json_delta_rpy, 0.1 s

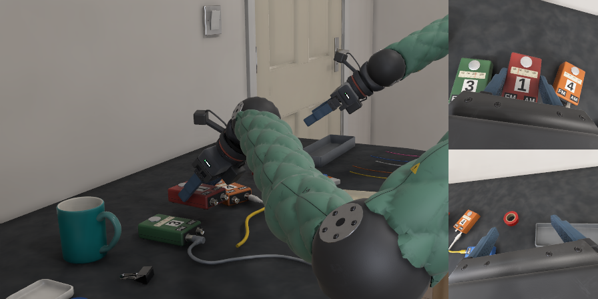R 788 -424 139, 81 11 -57, 13 -99 0, 110. L 898 -4 62, 68 -13 -72, -19 -98 0, 64. Camera 355 979 416, 43 -87 -24, -90 -43 -4

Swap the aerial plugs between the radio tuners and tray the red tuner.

{"left": {"position": {"x": -16.8, "y": -10.0, "z": 5.2}, "rotation": {"roll": 0.0, "pitch": 0.0, "yaw": 0.9}, "grip": 0.50}}
